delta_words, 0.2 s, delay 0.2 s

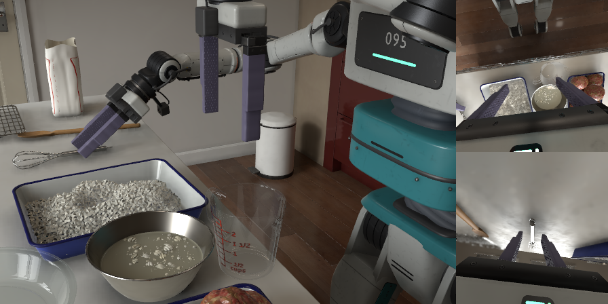R -325 411 1041, -69 62 -38, 49 0 -87, 51. L 3 230 702, 0 100 0, 43 0 -90, 128. Camera 1332, 0 38 93, 100 0 0

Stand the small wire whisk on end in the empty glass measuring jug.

R left 1 down 4 tipaway 0 close 40 L right 0
